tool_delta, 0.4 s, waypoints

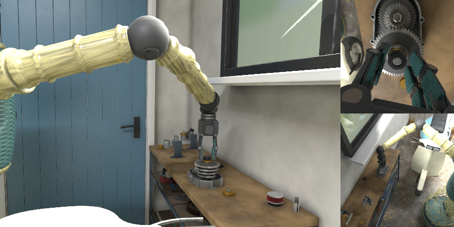R 162 277 1131, 0 100 -1, 100 0 -4, 40. Base. Camera 401, 0 9 100, 100 -2 0

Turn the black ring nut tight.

R500500501500500404500 B500500500
